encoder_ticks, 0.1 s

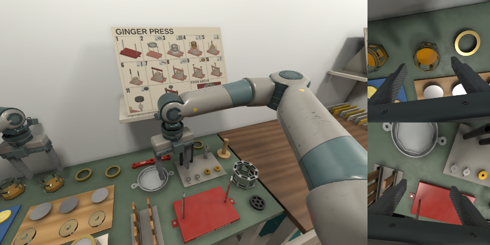R joints 102 34 -98 120 -82 84 -103, 502 -121 158, 0 0 -100, 15 -99 0, 93. L joints 93 43 -98 72 94 -85 29, 720 373 99, 0 0 -100, 0 -100 0, 95. Torso joints 710. Base. Head -20 32. Camera 141 -29 606, 79 -28 -54, -34 -94 0
3209,2437,935,3418,1113,3006,871,93,3110,2535,928,2869,3120,1084,2379,95,710,0,0,2048,1825,2417

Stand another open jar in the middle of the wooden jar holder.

3209,2437,935,3418,1113,3006,871,93,3106,2536,927,2865,3115,1089,2374,95,710,0,0,2048,1825,2417
